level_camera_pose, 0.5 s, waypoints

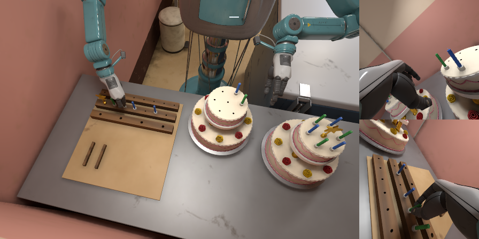R -240 760 469, -1 100 0, 40 0 -92, 0, tips 15 35 125, 16 55 126, 7 43 74. L 300 607 399, -13 88 -45, 6 46 88, 38, tips 15 -11 124, 15 -83 126, 6 -44 74. Base. Camera 842, 0 89 45, 100 0 0
R440690367499600500540500408000t500500500i500500500m500500500 L575652350487588455506546588038t500500500i500500500m500500500 B500500500

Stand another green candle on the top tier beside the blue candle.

R440687367t501509498i501492497m500500495 Lm500500499
